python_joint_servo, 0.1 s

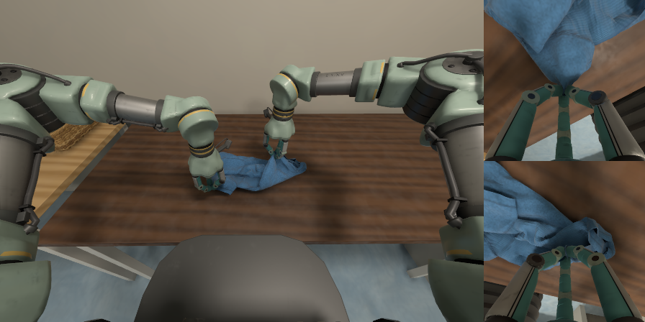R joints 111 24 -113 88 -98 92 -51, 539 -120 891, 0 0 -100, -14 -99 0, 1, tips 0 -6 148, 8 6 148, -8 7 148. L joints 108 28 -106 119 -107 91 -40, 412 98 868, 0 1 -100, -17 -99 -1, 1, tips 0 8 147, 9 -5 146, -6 -5 148. Torso joints 248. Base. Head 0 45. Camera 108 0 1286, 70 0 -71, 0 -100 0
right.servo_j([1.930, 0.414, -1.974, 1.543, -1.705, 1.600, -0.884])
right.gripper.move(0.001)
right.move_thumb(0.000, -0.006, 0.148)
right.move_index(0.008, 0.006, 0.148)
right.move_middle(-0.008, 0.007, 0.148)
left.servo_j([1.886, 0.497, -1.858, 2.070, -1.862, 1.588, -0.702])
left.gripper.move(0.001)
left.move_thumb(0.000, 0.008, 0.147)
left.move_index(0.009, -0.005, 0.146)
left.move_middle(-0.006, -0.005, 0.148)
torso.move(0.248)
base.move(0.000, 0.000, 0.000)
head.move(-0.001, 0.784)

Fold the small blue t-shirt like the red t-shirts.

right.servo_j([1.942, 0.429, -1.965, 1.574, -1.706, 1.596, -0.856])
right.gripper.move(0.052)
right.move_thumb(0.000, 0.031, 0.121)
right.move_index(-0.030, -0.018, 0.108)
right.move_middle(0.032, -0.019, 0.107)
left.servo_j([1.901, 0.508, -1.847, 2.073, -1.852, 1.593, -0.703])
left.gripper.move(0.046)
left.move_thumb(0.000, -0.024, 0.122)
left.move_index(-0.027, 0.016, 0.111)
left.move_middle(0.032, 0.019, 0.107)
